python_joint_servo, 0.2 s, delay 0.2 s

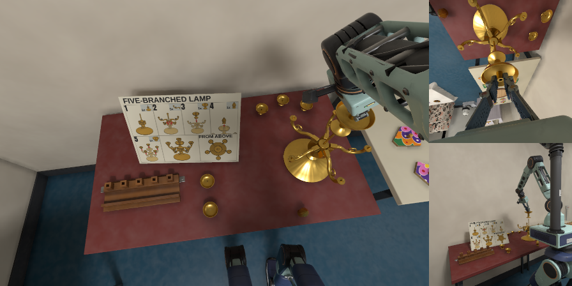R joints -32 17 -40 109 -28 48 87, 501 -168 365, 14 -54 -83, 97 26 0, 16. Torso joints 365. Base. Camera 214 183 814, 43 3 -90, -2 -100 -4
arm.servo_j([-0.556, 0.303, -0.697, 1.909, -0.494, 0.839, 1.518])
arm.gripper.move(0.016)
torso.move(0.365)
base.move(0.000, 0.000, 0.000)

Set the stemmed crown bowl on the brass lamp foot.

arm.servo_j([-0.550, 0.321, -0.694, 1.928, -0.490, 0.804, 1.531])
arm.gripper.move(0.000)
